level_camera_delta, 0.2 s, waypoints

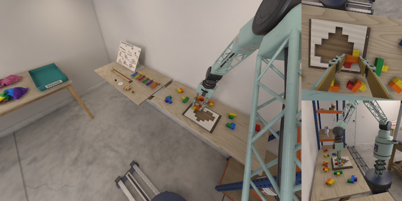R 428 738 611, 0 100 0, -73 0 68, 56. Base. Camera 790, 0 74 68, 100 0 0

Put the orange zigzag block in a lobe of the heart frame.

R500500500500500500513 B500500500
